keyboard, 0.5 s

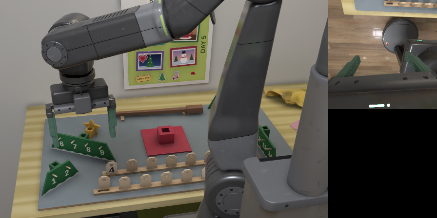R -163 528 735, 2 100 -6, 95 0 31, 110. Base. Camera 838, 1 53 85, 100 -1 0

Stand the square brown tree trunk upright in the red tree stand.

> d24 f41 w111 k8 q15 l4 x57
